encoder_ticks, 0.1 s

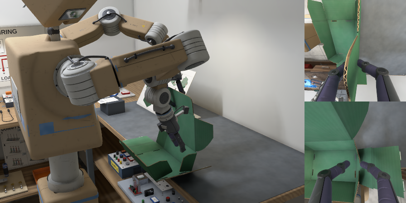R joints 105 13 -120 119 -59 -24 -74, 398 -124 127, 41 10 -91, -5 -99 -13, 24, tips 0 -21 146, 0 20 146. L joints 115 -2 -129 65 -42 47 -6, 472 36 232, -6 -30 -95, 100 2 -7, 0, tips 0 11 144, 0 -2 144. Torso joints 580. Base. Camera -185 -1086 659, 42 85 -30, 89 -45 -2
3248,2191,678,3400,1376,1771,1211,24,0,-21,146,0,20,146,3362,2027,582,2783,1572,2583,1975,0,0,11,144,0,-2,144,580,0,0,2048

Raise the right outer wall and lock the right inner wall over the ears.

3219,2153,655,3349,1380,1741,1160,25,0,-22,146,0,21,147,3359,2024,580,2780,1571,2585,1975,0,0,-13,130,0,29,122,580,0,0,2048
